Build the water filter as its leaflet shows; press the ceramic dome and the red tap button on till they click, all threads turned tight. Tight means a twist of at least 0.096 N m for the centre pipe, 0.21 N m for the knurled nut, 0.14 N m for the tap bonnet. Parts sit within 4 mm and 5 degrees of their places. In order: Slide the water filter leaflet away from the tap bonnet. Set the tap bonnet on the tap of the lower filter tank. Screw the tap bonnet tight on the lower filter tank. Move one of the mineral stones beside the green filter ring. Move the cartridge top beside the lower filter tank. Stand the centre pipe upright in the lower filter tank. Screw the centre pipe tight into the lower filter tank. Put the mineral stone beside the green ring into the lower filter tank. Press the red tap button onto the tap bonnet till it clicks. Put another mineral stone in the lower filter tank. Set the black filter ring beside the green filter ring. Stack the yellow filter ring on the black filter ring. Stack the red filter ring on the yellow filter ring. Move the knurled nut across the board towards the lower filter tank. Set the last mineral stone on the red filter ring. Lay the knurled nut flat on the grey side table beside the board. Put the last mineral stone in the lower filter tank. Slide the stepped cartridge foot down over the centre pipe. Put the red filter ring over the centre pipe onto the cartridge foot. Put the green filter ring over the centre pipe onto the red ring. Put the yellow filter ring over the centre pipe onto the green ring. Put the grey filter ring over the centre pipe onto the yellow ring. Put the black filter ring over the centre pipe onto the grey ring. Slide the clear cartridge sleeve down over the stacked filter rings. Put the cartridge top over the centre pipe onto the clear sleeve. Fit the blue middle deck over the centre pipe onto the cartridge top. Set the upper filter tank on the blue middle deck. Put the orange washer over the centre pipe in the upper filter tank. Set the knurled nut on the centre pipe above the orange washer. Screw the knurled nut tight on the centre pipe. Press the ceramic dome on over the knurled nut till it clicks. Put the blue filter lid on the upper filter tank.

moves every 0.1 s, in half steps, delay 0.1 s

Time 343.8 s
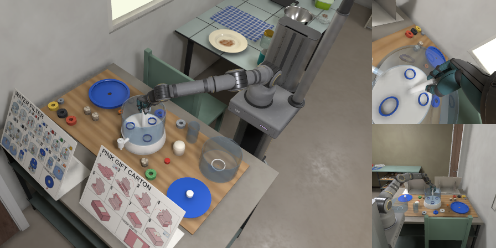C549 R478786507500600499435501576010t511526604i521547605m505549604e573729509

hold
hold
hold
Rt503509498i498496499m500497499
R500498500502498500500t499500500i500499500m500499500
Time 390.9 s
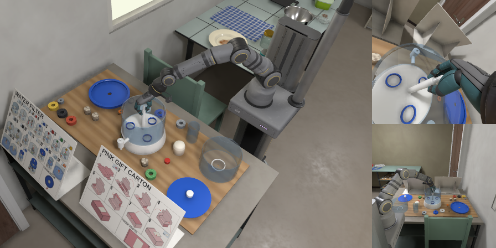C549 R479787507500600500403500475011t505527604i521550605m505551605e573708531

R500458498500498500500t502494500i500505500m500506500
R501430492502496500500t505487501i500512501m500511500
R504414479504492500500t506485501i499516501m501514500
R507434443510484501500i499512501
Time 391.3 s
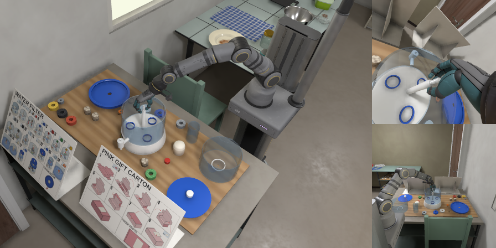C549 R479782507500600500403500474023t507521604i521556605m505558605e574707532

R513468406516476502500t503495500
R517502375522470501500
R520520361525468503500
R520536363523468505500
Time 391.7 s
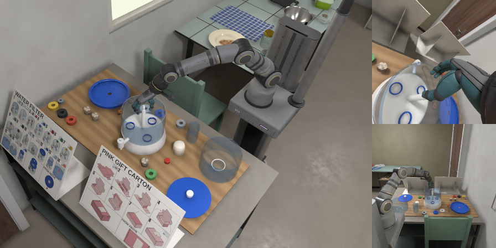C549 R480775496500600507407502464044t512511604i520568605m505568605e576707527

R519552373521470506500
R516582399517476504500
R511608426511482505500
R508628449508486503500
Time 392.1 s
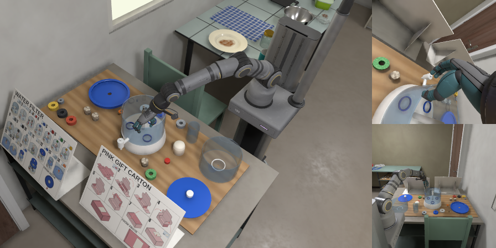C549 R482780478496598518413505451045t512511604i520568606m506568605e575717516

R507634459506488503500
R506626465504490502500
R505612471504492502500
R503588477502494502500
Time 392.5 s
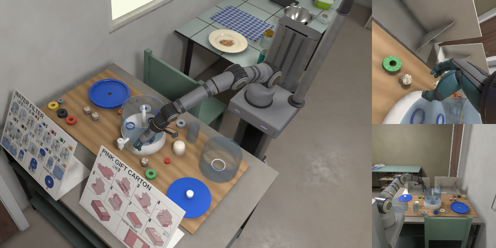C549 R484802468493597523417507444045t512511604i520568606m506568605e572728511

R504566483
R503540490
R501520494
hold
